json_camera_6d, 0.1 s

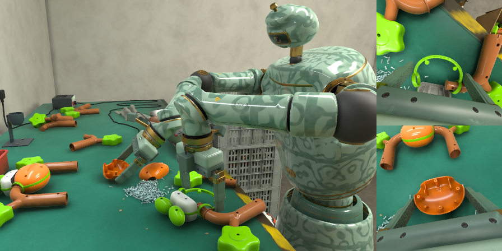R -197 126 849, -72 69 5, -24 -32 92, 110. L 31 160 678, 8 95 32, 60 21 -77, 110. Camera 363, 0 -97 -26
{"right": {"position": [-0.197, 0.126, 0.849], "rotation": [-0.648, -0.651, -0.394, -0.238, -0.319, 0.918], "gripper": 0.110}, "left": {"position": [0.031, 0.160, 0.678], "rotation": [0.800, -0.249, 0.546, 0.596, 0.212, -0.775], "gripper": 0.110}}

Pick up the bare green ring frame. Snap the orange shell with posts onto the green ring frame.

{"right": {"position": [-0.197, 0.126, 0.849], "rotation": [-0.649, -0.651, -0.394, -0.237, -0.319, 0.918], "gripper": 0.110}, "left": {"position": [0.032, 0.159, 0.678], "rotation": [0.800, -0.249, 0.546, 0.595, 0.212, -0.775], "gripper": 0.110}}
